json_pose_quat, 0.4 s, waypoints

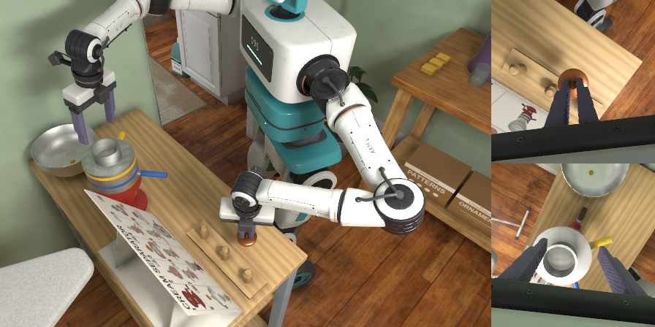R 593 -35 300, 13 -9 -99, -76 -65 -4, 92. L 288 316 117, -8 -15 -99, -89 46 0, 12. Base. Camera 512 805 1001, -27 -61 -74, -93 37 3
{"right": {"position": [0.593, -0.035, 0.300], "rotation": [0.013, 0.906, -0.416, 0.080], "gripper": 0.092}, "left": {"position": [0.288, 0.316, 0.117], "rotation": [0.074, 0.519, -0.850, 0.043], "gripper": 0.012}, "base": [0.000, 0.000, 0.000]}

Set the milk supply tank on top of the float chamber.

{"right": {"position": [0.609, -0.138, 0.219], "rotation": [-0.016, 0.801, -0.595, 0.063]}, "left": {"position": [0.380, 0.222, 0.188], "rotation": [0.071, 0.560, -0.824, 0.048], "gripper": 0.000}, "base": [0.000, 0.000, 0.001]}
